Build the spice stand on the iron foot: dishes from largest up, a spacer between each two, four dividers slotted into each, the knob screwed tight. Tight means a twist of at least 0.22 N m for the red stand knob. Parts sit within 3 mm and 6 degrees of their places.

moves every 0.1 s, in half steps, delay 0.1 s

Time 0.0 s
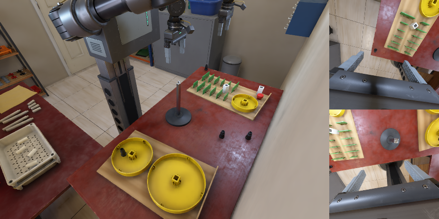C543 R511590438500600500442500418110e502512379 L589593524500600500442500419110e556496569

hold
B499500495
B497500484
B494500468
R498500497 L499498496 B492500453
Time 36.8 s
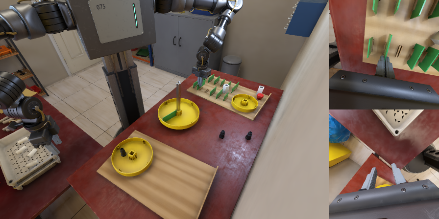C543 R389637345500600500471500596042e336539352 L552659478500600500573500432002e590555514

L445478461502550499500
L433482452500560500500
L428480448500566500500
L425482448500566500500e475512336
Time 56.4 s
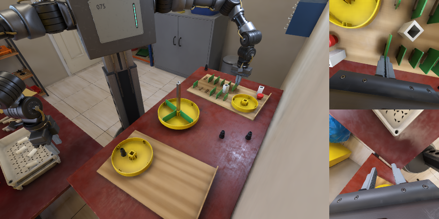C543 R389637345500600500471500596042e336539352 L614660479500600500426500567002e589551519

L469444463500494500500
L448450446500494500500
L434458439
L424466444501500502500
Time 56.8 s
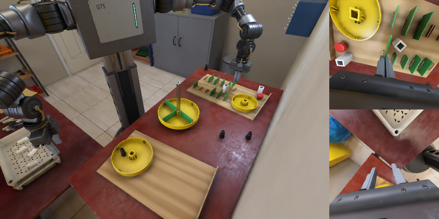C543 R389637345500600500471500596042e336539352 L605649470501600499423501564002e589548520

L415476451501504502500
L410484454501508502500
L407494457501508502500e508502453
L407498454498508501500e506506444
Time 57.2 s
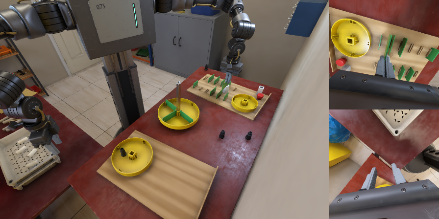C543 R389637345500600500471500596042e336539352 L587644459500600500426500567002e591548514

L409504453498508501500e505510435
L406508455501506502500
L408508455501506502500
L408510455500508500500
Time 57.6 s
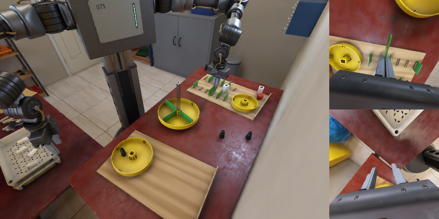C543 R389637345500600500471500596042e336539352 L567645449500600500429500570002e592550500

L408510455500508500500
L406510455498508501500e480506391
L407510457501508502500e474502386
L412508457501506502500e465500387
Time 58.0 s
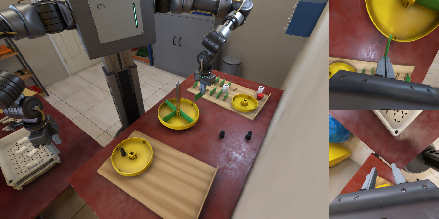C543 R389637345500600500471500596042e336539352 L547647439500600500433500575002e589554478

L421508463500506500500e460502398
L436508470e463504418
L457512482498504501500e473512453
L477514489
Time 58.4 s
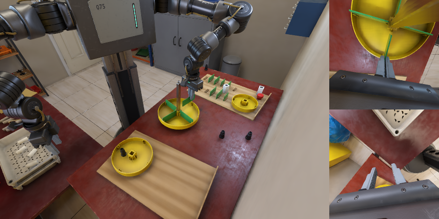C543 R388637345500600500471500596042e336539352 L531649431500600500436500577002e581555456

hold
L500502500
L500500500
hold
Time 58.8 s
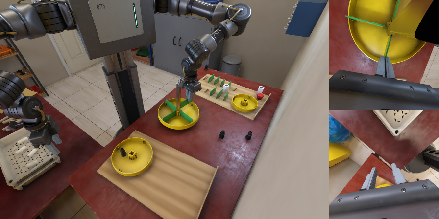C543 R389637345500600500471500596042e336539352 L529651430500600499437500578002e580556453

hold
hold
hold
L501504502
L500506503502502499500
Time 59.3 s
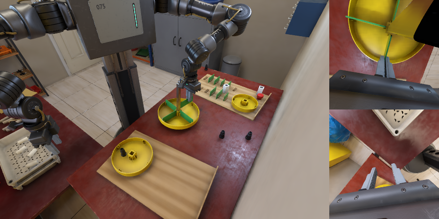C543 R389637345500600500471500596042e336539352 L529651430500600499437500578002e580556453

L500508503
L500510500
L500512500
L500510500
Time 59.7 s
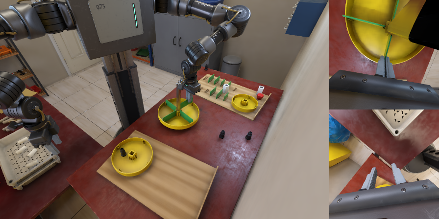C543 R388637345500600500471500596042e336539352 L529653430500600500438500578002e579558453

L500510500
L500510500
L500510500
L500510500
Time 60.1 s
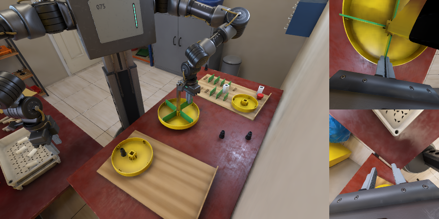C543 R389637345500600500471500596042e336539352 L529655431500600500438500578002e579560453

L500510500
L500510500
L500510500
L500510500
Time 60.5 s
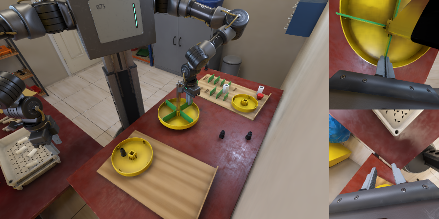C543 R389637345500600500471500596042e336539352 L529658430500600500438500578002e578561453

L500508500
L500506500500500500514
L500504500
hold
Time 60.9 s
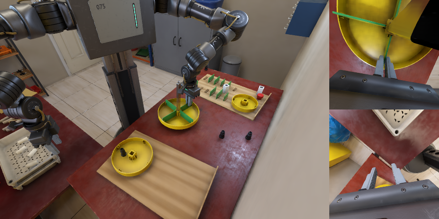C543 R389637345500600500471500596042e336539352 L529659430500600500438500578013e578563454

hold
hold
hold
L501486502
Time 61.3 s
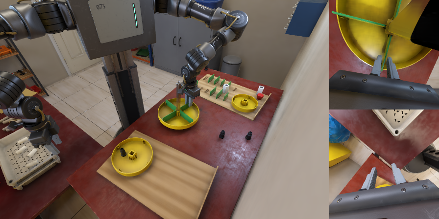C543 R389637345500600500471500596042e336539352 L529659430500600500438500578016e578563454

L501472502
L506462505500502503500
L515460511499502506532
L536474523494504512500
